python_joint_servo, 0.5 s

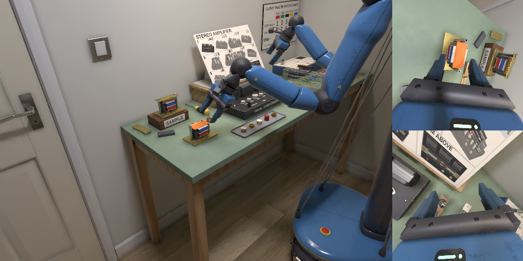R joints 8 9 128 0 -103 140, 539 -282 196, 57 -8 -82, 42 -83 37, 94. L joints 21 11 110 0 -85 -122, 569 404 118, 54 20 -82, 84 -25 49, 54. Torso joints 679. Base. Camera 93 1200 538, 50 -73 -47, -85 -53 -7
right.servo_j([0.143, 0.159, 2.239, 0.001, -1.790, 2.435])
right.gripper.move(0.094)
left.servo_j([0.369, 0.184, 1.913, 0.003, -1.485, -2.130])
left.gripper.move(0.054)
torso.move(0.679)
base.move(0.000, 0.000, 0.000)

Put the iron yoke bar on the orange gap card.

right.servo_j([0.129, 0.162, 2.237, -0.010, -1.792, 2.442])
left.servo_j([0.376, 0.190, 1.898, 0.010, -1.480, -2.136])
base.move(0.007, 0.025, 0.015)
